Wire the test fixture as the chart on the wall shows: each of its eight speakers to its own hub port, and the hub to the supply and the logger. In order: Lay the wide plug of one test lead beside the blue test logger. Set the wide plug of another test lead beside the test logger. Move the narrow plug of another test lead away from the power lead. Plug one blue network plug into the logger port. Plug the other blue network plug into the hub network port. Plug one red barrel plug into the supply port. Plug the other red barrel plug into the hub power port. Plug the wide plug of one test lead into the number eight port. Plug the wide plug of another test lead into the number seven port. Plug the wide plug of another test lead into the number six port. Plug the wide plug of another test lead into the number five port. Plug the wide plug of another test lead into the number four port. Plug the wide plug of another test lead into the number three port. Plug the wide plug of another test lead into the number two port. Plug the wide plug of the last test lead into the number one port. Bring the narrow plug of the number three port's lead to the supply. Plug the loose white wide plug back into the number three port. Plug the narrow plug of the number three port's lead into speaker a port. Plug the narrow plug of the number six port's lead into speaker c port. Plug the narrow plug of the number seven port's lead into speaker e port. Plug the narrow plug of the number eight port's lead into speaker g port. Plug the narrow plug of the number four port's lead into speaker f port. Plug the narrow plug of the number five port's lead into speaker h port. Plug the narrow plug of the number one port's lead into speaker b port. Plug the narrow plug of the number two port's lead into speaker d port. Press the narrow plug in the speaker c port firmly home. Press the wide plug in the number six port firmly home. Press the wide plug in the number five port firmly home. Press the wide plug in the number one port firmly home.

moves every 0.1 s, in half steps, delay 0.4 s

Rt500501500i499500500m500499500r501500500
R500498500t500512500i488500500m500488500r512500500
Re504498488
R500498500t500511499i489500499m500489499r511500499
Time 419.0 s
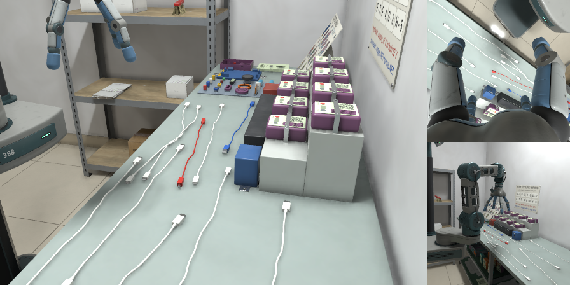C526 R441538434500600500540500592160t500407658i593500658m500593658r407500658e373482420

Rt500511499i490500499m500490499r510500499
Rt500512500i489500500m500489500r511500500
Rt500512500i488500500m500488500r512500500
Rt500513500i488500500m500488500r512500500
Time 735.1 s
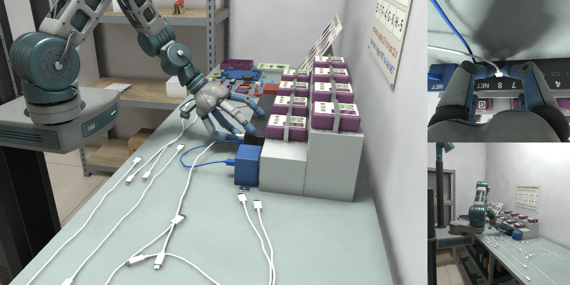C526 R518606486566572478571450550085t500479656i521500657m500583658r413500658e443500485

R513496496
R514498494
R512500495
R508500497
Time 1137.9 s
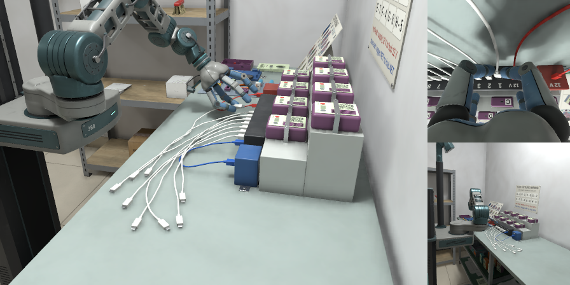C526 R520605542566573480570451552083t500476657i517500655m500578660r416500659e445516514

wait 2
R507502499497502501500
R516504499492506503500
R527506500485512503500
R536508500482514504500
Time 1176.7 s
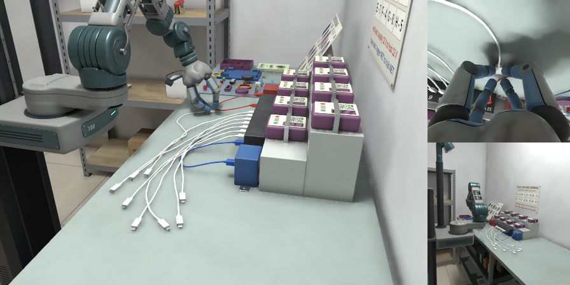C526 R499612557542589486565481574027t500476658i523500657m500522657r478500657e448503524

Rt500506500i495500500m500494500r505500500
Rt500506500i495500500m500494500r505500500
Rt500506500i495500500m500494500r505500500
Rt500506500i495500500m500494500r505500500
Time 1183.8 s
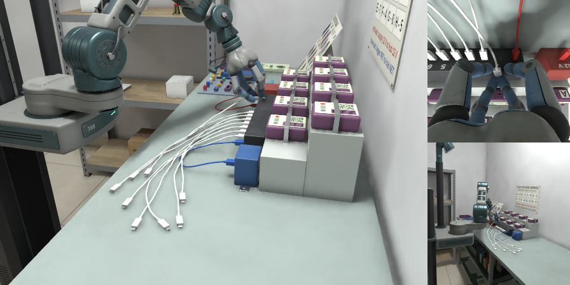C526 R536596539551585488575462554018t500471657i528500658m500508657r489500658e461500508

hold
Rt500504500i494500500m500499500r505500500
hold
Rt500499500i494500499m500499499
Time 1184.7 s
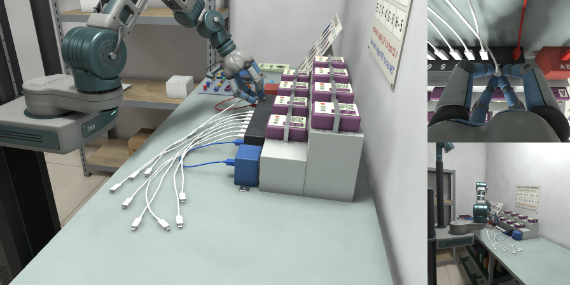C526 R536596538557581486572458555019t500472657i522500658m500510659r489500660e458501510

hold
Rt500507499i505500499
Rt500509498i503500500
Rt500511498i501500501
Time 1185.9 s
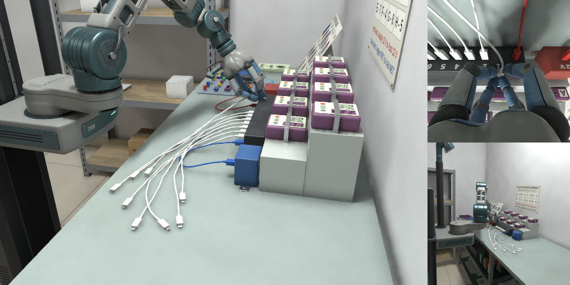C526 R536596538557581486572458555010t500482657i525500659m500511659r489500660e458501510

Rt500502501i498500499m500495498r506500497
Rt500504500
Rt500505500i499500500
Rt500505500
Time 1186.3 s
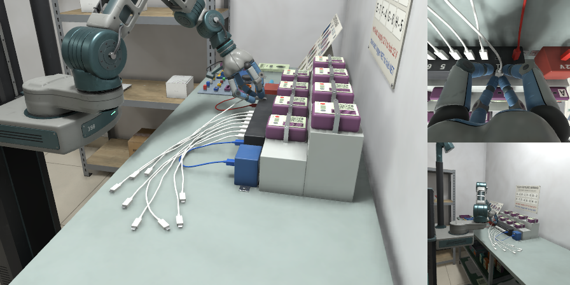C526 R536596538557581486572458555019t500473656i523500658m500511659r488500660e458501510

Rt500501500i498500499r507500497
Rt500507496i486500494m500485492r518500491
Rt500515491i475500486m500473482r529500481
Rt500517491i472500484m500470479r532500478
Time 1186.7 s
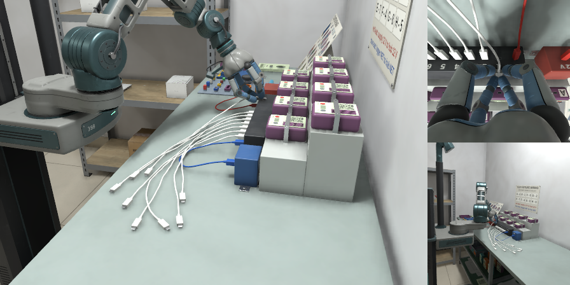C526 R536596538557581486572458555013t500478658i523500658m500510659r488500660e458501510

R498504499i473500484m500470479r532500477
R496502500t500516492i473500484m500470479r533500477
R490500502m500470478
R483496503i480500488m500470479
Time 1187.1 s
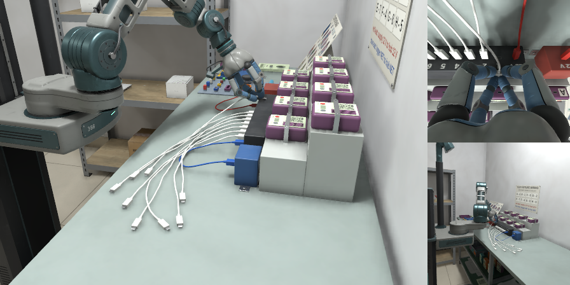C526 R536596538558580486572458555009t500481656i520500657m500508658r490500659e458501510

R479494505t500507496i486500491m500471480r531500478
R479492505t500502499i493500496m500478486r524500485
R482494504t500493504i508500505m500495498r506500497
R486498502t500496502i502500502m500490494r512500493
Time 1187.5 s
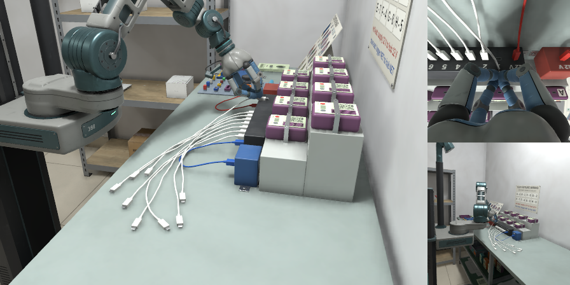C526 R534596539557581486572458555001t500489653i509500652m500508658r491500659e457500510

R491500500t500502499i495500498m500482490r519500489
Rt500509495i485500492m500475484r527500483
R499500502t500510495i483500490m500473482r529500481
Rt500510495i482500489m500470479r532500478
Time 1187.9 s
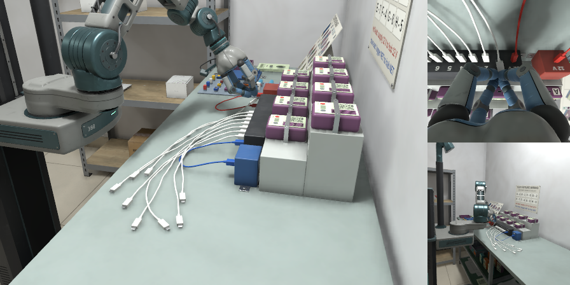C526 R530594540557581486572458555005t500485655i513500654m500509659r490500659e455499510

Rt500496504i504500504m500497499r504500498
Rr503500498
Rt500498504i503500504m500497499
Rt500502501i499500501
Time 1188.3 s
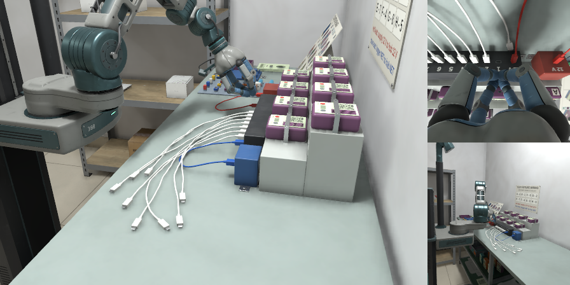C526 R530594540557581486572458555001t500489653i510500653m500509658r491500659e455499510

Rt500504500i496500500m500497498r505500498
Rt500505500i495500500
R493498501t500505500i495500500r504500498
R487496503t500506499i494500499
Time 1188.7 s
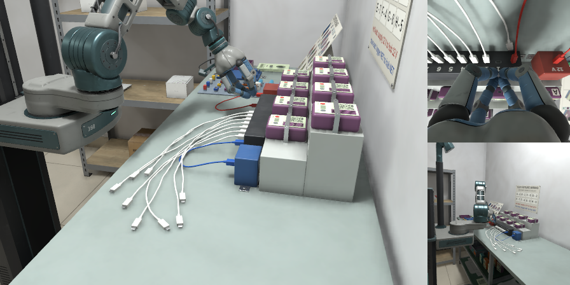C526 R530594540557581486572458555005t500487657i514500658m500510659r489500660e455499510

Rt500503498i495500497m500495497r506500496
Rt500505497i492500496m500492496r510500495
hold
R498500499r509500496
R492498503
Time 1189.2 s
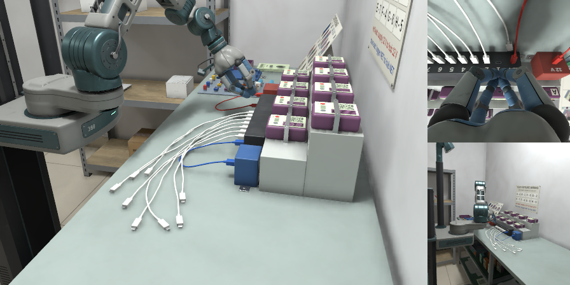C526 R528594540557581486572458555003t500489659i512500659m500511659r488500660e454498510

R483498503
R468500506502500505500
R456504507503500508500i493500496
R444512508503500513500t500504498m500493496r508500495
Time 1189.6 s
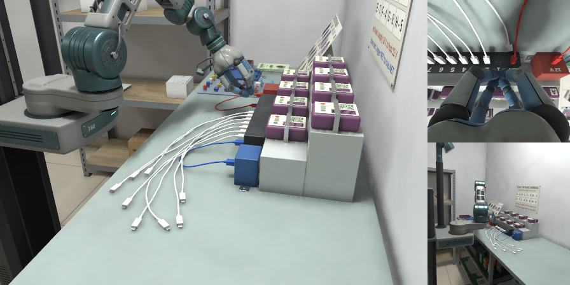C526 R528594540557581486572458555002t500489658i511500658m500510659r489500659e453498510

R438516507503500515500
R438518507503500515500i494500497r508500496
R445516506503500515500
R460514504503500513500
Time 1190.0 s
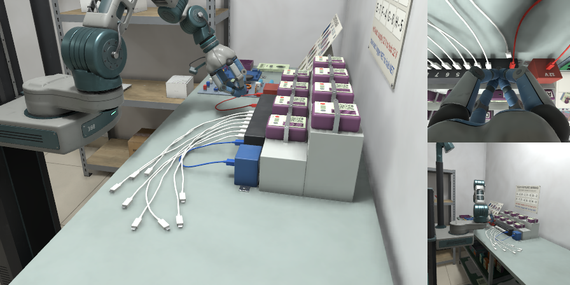C526 R519595542553584487574461555002t500489658i511500658m500510659r489500659e450496509

R474508502503500508500r508500496
R488504501m500494497r507500496
R496500500
R500500500499500502500
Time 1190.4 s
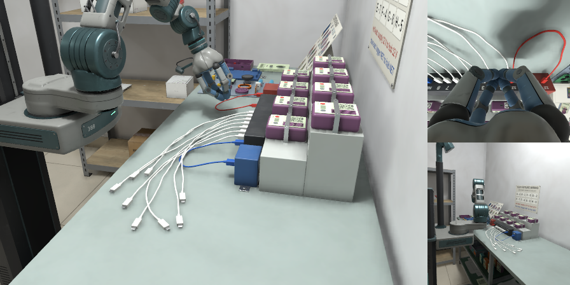C526 R508598543545589489578467554002t500489658i511500658m500510658r489500659e448495507

hold
Rt500503498
hold
R504504497
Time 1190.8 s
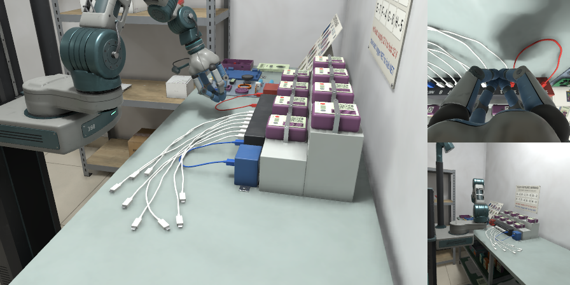C526 R505599543543590490578469554002t500489658i511500658m500510658r489500659e447494507

R511510492
R518516487501500503500i495500496m500495496r506500496
R523520482i495500496
R526522480503500504500i495500497
R523520481
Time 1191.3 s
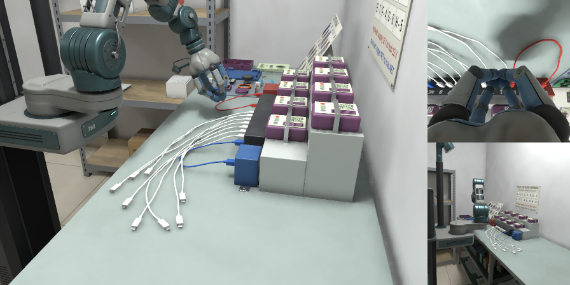C526 R506600543542590489578469554002t500489657i511500658m500510658r489500659e448495507

R518516487501500503500
R511510492t500503500i498500500m500500501r501500499
R506504496m500501500
Ri497500500m500499500
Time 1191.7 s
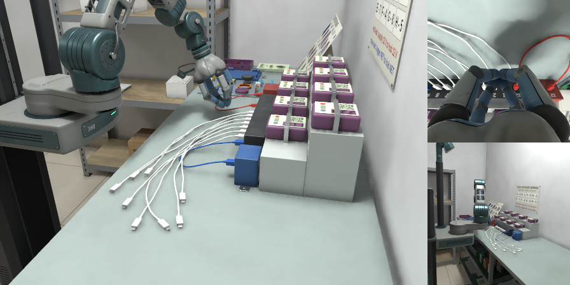C526 R510604540541591490579470553002t500489657i512500657m500511657r489500658e451496506

Ri496500499r502500499
Rt500503499i495500499
R498502499t500501499i498500498m500502499r499500499
R498510499t500504497i495500496m500498497r503500497
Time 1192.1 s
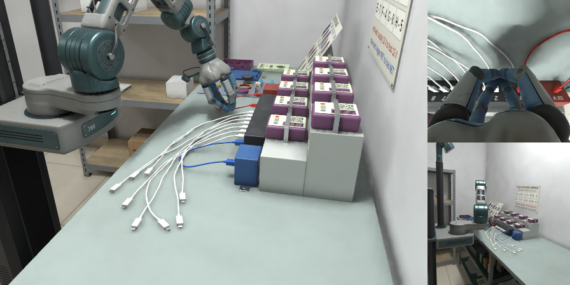C526 R513606538540591490579471553004t500489658i512500658m500512658r487500658e453497506

R500518500
R500526500
R500530500
R500528500
R498522499t500509495i486500492m500488493r513500493
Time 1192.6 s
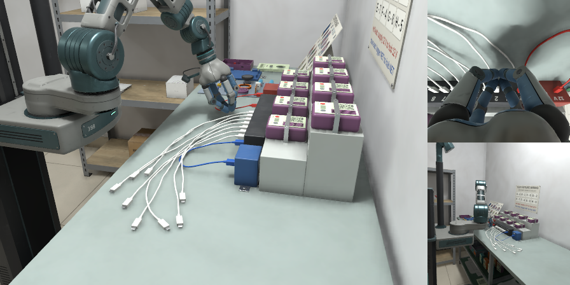C526 R513607538540591491579471553004t500490658i512500658m500513657r487500658e453498506

R494512499t500521487i469500479m500471480r529500480
R489508499t500530478i457500463m500460465r541500464
R481504497t500530478i458500463m500460466r541500465
R475502496i458500463r540500465
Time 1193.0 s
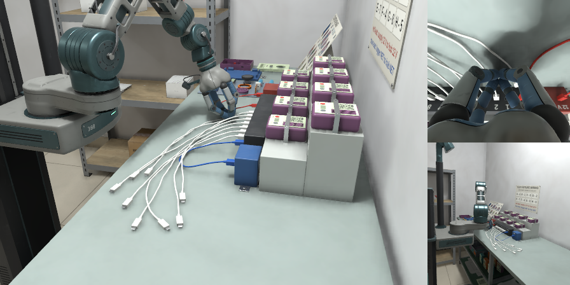C526 R513613538540591490580471553003t500490657i511500657m500512656r488500657e455501509

R466500496r540500465
R463500497m500461466
R463500497r541500465
R464500495i458500463
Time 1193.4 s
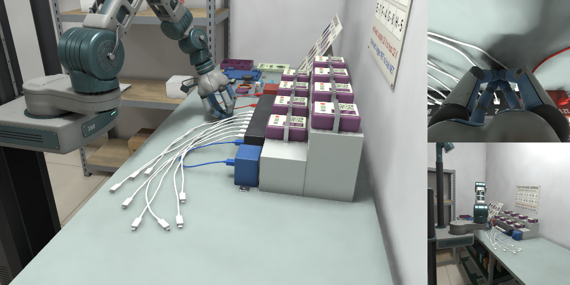C526 R511615537540591490579471553000t500492656i509500656m500508655r490500655e454501510

R462502494
R462502496m500460466
R463500497
R463500497e479498494
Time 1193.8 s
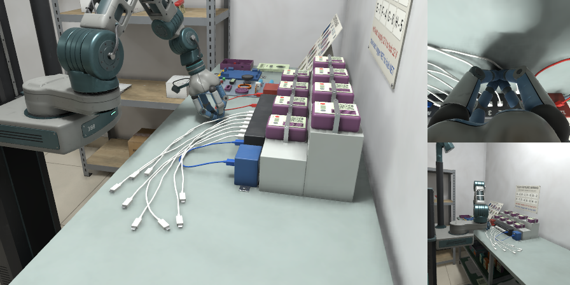C526 R502615537540591491579471553000t500492656i509500656m500508655r491500656e449498509

R463502497i457500463m500460465
R462502496
R462502496
R463502497t500530478
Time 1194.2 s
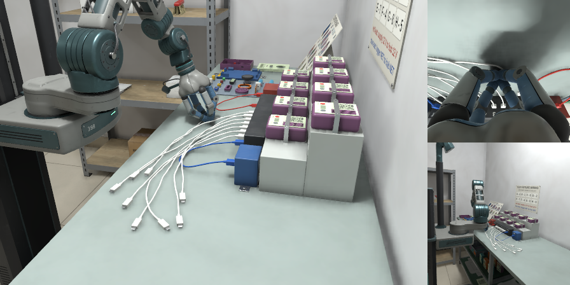C526 R495615536540591491579471553000t500492656i509500656m500508655r490500656e446497509

R462502496
R462502496
R462502496
R463502497
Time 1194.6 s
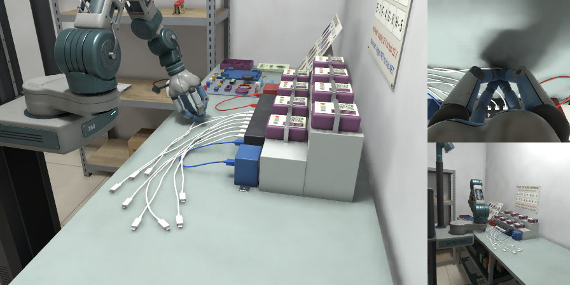C526 R487615535540591491579470553000t500492656i509500657m500508655r491500656e442496507

R463502497
R462502496
R462502496
R466502496
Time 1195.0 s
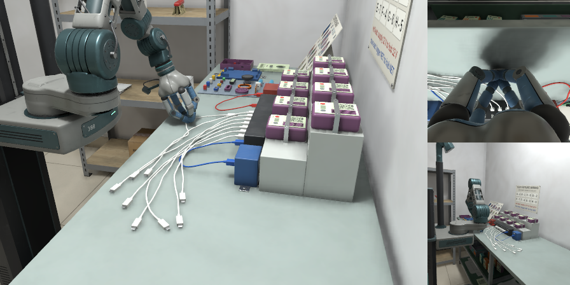C526 R479615534540591491579470553000t500492656i509500657m500508655r490500656e437495507

R472500497
R480496499
R491484500
R502470501t500527480i460500466m500463469r539500468
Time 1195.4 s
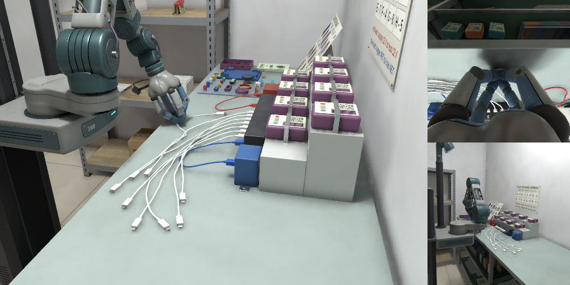C526 R471614533540591491579470553000t500492656i509500657m500508655r490500656e433494506

R506454501t500528479i459500464m500461467r540500466
R506442501t500530478i457500462m500460465r542500464
R504446500
R502460501
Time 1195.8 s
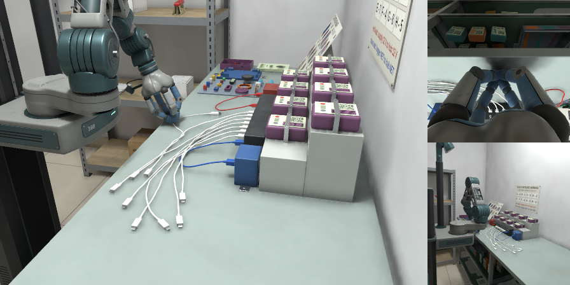C526 R467612533540591491579471553000t500492656i509500657m500508655r490500656e431492503

R502480501
Rt500529478i458500462r541500464
Rt500502501i497500501m500500502r502500501
Rt500501501i498500501r501500501
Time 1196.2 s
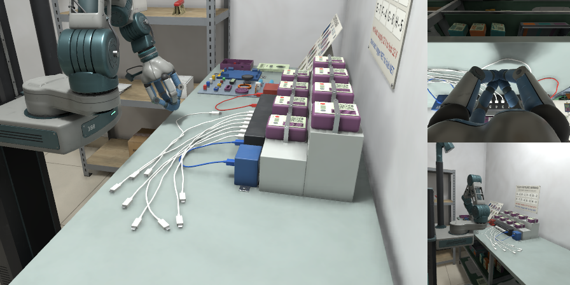C526 R468602533540591491579471553000t500492656i509500657m500508656r491500656e431488497

R502498501t500490500i509500500m500510501r491500500
R511492505t500483500i515500498m500515499r486500499
R520486513t500486499i513500498
R538480522500498500500
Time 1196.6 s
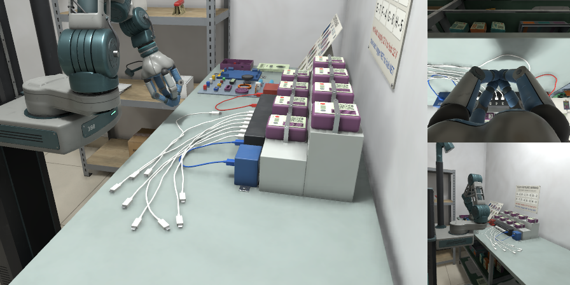C526 R469600533540591491579471553001t500490658i511500659m500510658r489500658e431487495

R555474533500494500500t500499499i503500500m500503500r497500500
R569478540500492500500
R577486544501490498500i499500500
R578500545499488497500r501500500
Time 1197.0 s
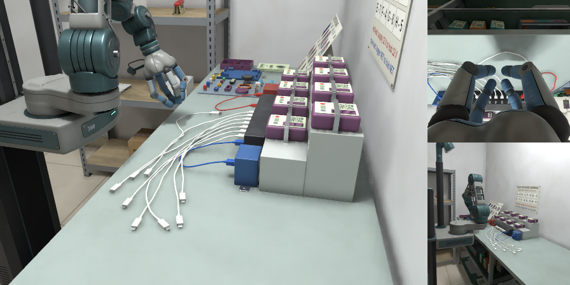C526 R471598534540591490580471553027t500476658i523500658m500522657r477500658e432487495

R577514544499490497500t500501500m500499500
R568528539502492496500
R557532534502492496500
R540528523501494498500
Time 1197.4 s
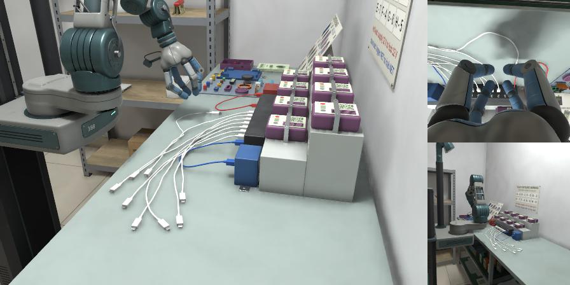C526 R487594544540591493576471558031t500475657i525500658m500525657r474500658e439489501

R526520515501496498500
R512510508
hold
hold
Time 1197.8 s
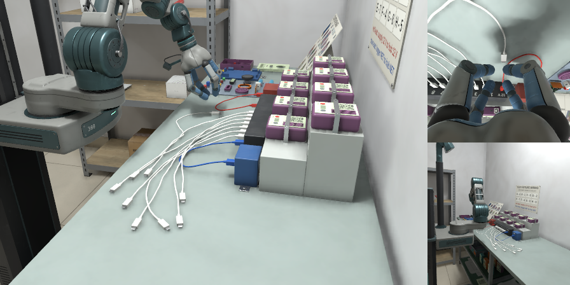C526 R499599551541591495572471563030t500476657i525500657m500524657r475500658e445493509

hold
R500500500500502500500
R500500500500504500500
R500500500502506501500
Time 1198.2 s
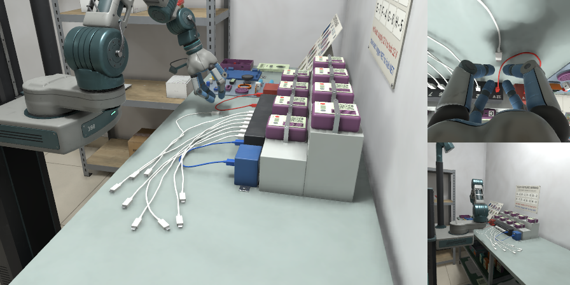C526 R503601553542591495571470564029t500476657i525500657m500524657r475500658e447495511

R501500498502506501500
R501500498500504500500
hold
hold
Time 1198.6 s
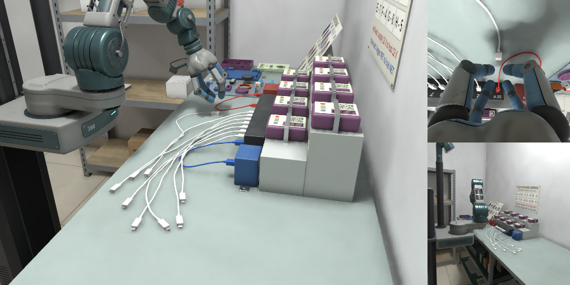C526 R503601553542591495573470562029t500476657i525500657m500524657r475500658e447495512

hold
R500506500497500501500
R501514503493498501500
R501524503488498501500
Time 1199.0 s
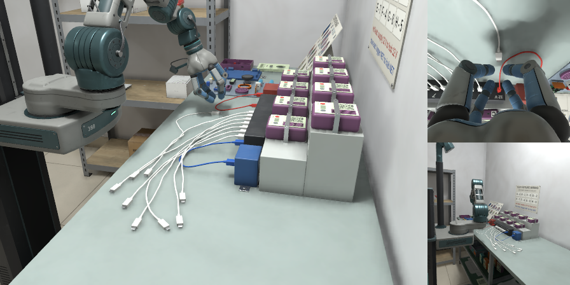C526 R503601553542591494574470560029t500476657i525500657m500524657r475500658e448495512

R501532503486498502500
R502534501488498501500
R500532500493500501500
R498524499
R500518500e503516504
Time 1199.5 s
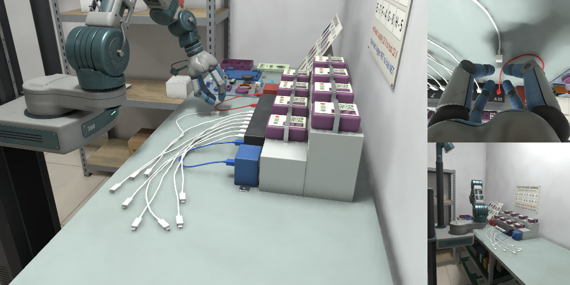C526 R503604553541591490573473562029t500476657i525500657m500524657r475500658e449497516

R500510500
hold
R500502500
hold
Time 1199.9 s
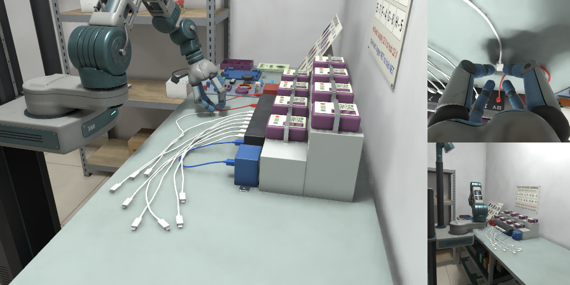C526 R503611553540590485573478564029t500476657i525500657m500524657r475500658e450502522

hold
hold
Rt500504500i495500500m500496500r506500500
hold
